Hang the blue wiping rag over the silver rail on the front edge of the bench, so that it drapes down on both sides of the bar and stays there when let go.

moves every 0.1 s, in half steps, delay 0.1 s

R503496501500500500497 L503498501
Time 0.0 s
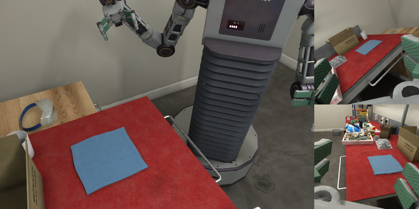C542 R468596459528519406406527477112e517654545 L607612369401509506507515599112e672659451

R504502492503498501500
R505508477506498504491
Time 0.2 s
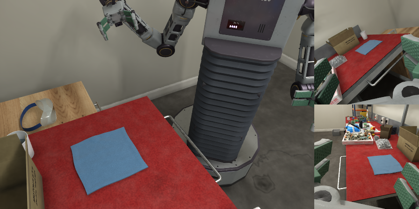C542 R468596459528519406406527477109e517654545 L607612369401509506507515599112e672659451

R506516454512496511500
R509524434518492515492
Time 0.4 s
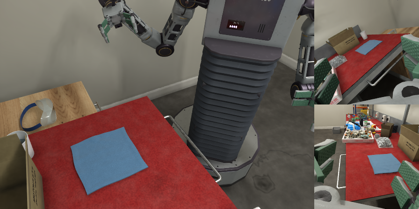C542 R469598455529522407406526477103e515654545 L607612369401509506507515599112e672659451

R509530419522490516500
R511534412525490517492
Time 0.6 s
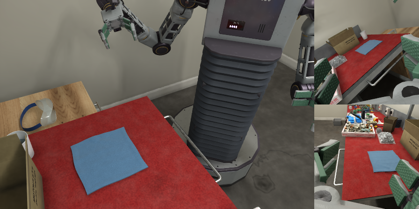C542 R469601447531531410406522475095e510652545 L607612369401509506507515599112e672659451

R510536410525490517500
R510536410523490520492
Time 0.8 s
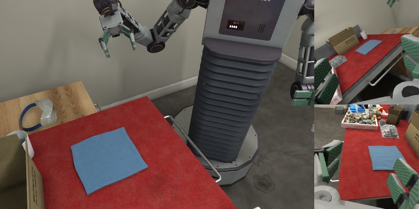C542 R470605437533541415406519473088e501648545 L607612369401509506507515599112e672659451

R509534408523490520500e410452465
R511534408523490520492e409446454
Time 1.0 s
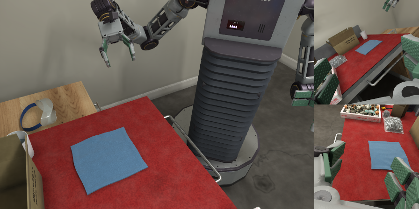C542 R471610427533551420406515470080e492644543 L607612369401509506507515599112e672659451

R510532410523492518500
R510532417523492518500
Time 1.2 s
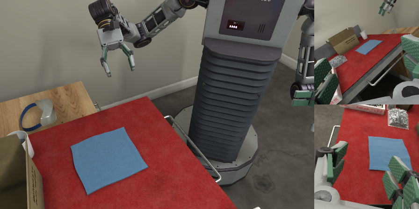C542 R472614417533560427406511467073e482638538 L607612369401509506507515599112e672659451

R507528426520492516493
R504522437517494513500
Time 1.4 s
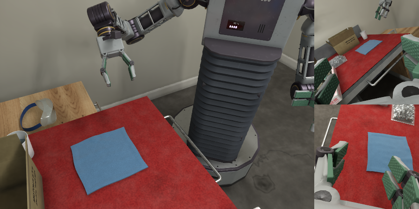C542 R473618408531568434407509465071e472630533 L607612369401509506507515599112e672659451

R503518446515496512500e459452446
R504516450512496511493e467458446
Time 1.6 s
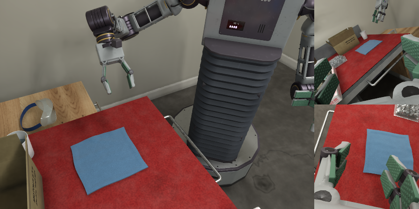C542 R473621401530574439407507463066e466623527 L607612369401509506507515599112e672659451

R505514452511494509500e470456449
R503514457511496509500e483476442
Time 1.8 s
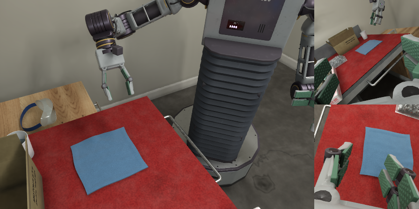C542 R474623395528577443408505461059e462619522 L607612369401509506507515599112e672659451

R501512460509496509500e503506432
R504514456509496509494e516526421
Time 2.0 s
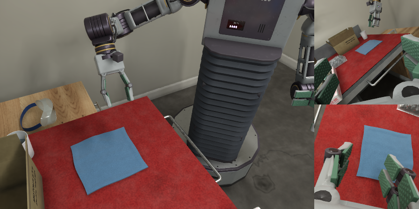C542 R474625391527581448409504459059e460615516 L607612369401509506507515599112e672659451

R506516449512494511500e524528408
R508520442515494512500e522514402
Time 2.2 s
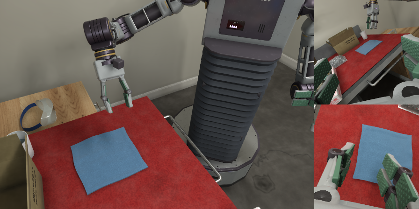C542 R474627385525584452409503458053e461618508 L607612369401509506507515599112e672659451

R508518442515494512497e518498410
R506514454512494511500
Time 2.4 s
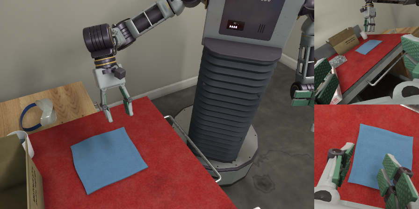C542 R475629379523588458411501455051e464620498 L607612369401509506507515599112e672659451

R503508470509496508500 L501496504
R502502487
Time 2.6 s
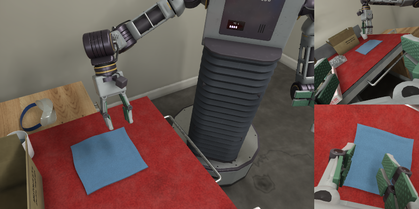C542 R476631374521590462412500453050e465619490 L607612369401509506507515599112e672659451

hold
hold
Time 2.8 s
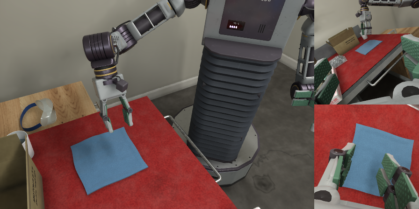C542 R476632373520591463412500453050e466618487 L607612369401509506507515599112e672659451

hold
hold
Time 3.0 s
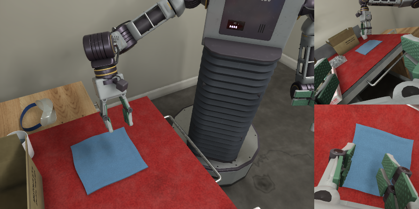C542 R476632373520591463412500453050e466618487 L607612369401509506507515599112e672659451

hold
R503494503
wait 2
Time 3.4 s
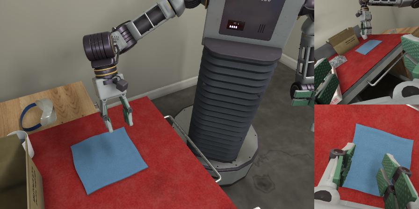C542 R476631373520591463412500453050e466618487 L607612369401509506507515599112e672659451

hold
R506512498
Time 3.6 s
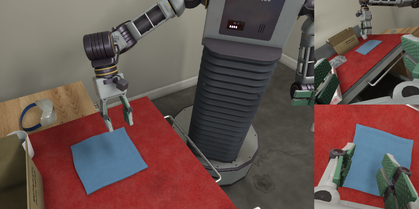C542 R476631373520591463412500453050e466618487 L607612369401509506507515599112e672659451

R511530494
R517554488
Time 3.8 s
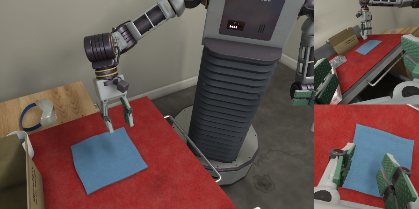C542 R476633372520591463412500453050e466619487 L607612369401509506507515599112e672659451

R522570482500498500500
R523572482
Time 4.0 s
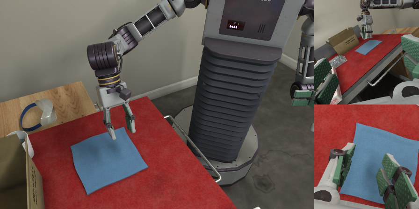C542 R478640371520591463412500453050e467620488 L607612369401509506507515599112e672659451

R520562485498498501500
R515548489e519522494
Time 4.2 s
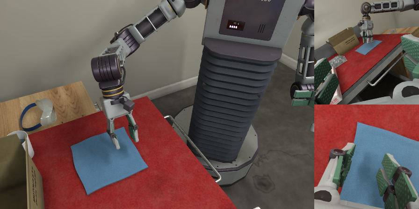C542 R481648369520591464412500452050e469623487 L607612369401509506507515599112e672659451

R509536491
R506528494
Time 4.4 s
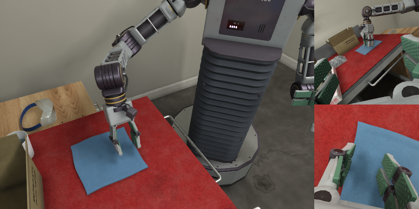C542 R482653367521591463413500451050e470625487 L607612369401509506507515599112e672659451

R505524496
R503514497
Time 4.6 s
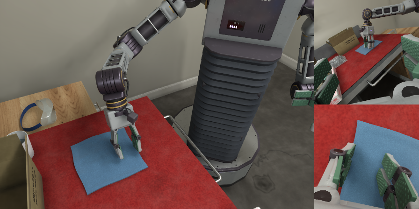C542 R482657366521591463413500451050e471626487 L607612369401509506507515599112e672659451

hold
R502506499
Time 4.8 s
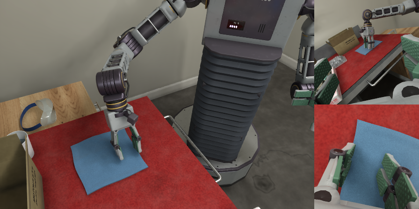C542 R482657366520591463413500451050e472627486 L607611369401509506507515599112e672659451

hold
R502506499500500500490
R502502499500500500490
